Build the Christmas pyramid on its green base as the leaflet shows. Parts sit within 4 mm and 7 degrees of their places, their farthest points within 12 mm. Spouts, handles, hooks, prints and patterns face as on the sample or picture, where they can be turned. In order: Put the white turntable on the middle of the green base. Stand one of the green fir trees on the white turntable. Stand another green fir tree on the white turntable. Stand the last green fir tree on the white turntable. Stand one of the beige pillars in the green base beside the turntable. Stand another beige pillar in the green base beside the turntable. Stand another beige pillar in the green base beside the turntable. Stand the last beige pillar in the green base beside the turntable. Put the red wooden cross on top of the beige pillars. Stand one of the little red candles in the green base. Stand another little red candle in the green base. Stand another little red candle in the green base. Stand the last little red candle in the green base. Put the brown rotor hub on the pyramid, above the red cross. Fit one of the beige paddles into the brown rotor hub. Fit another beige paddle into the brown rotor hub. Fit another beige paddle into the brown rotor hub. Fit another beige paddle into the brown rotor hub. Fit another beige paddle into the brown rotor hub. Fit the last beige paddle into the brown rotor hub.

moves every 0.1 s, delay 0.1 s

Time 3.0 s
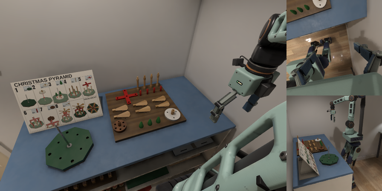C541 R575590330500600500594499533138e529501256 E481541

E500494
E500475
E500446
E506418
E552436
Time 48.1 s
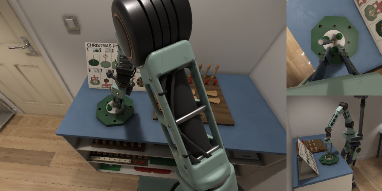C548 R461646368475596509535500594027e500519301 E505548

R500505500
R500506500
R500506500
R500505500
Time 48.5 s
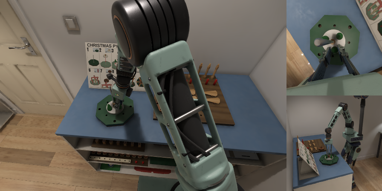C548 R461649368475596509535500594027e499520303 E505548

R500504500
R500504500
R500503500
hold
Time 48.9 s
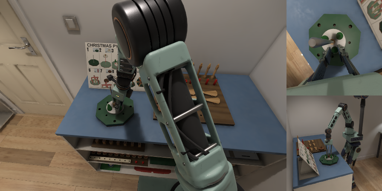C548 R461650368475596509535500594027e499521303 E505548

hold
R500500500500500499510
R500500500500500499509
R500500500500500500500
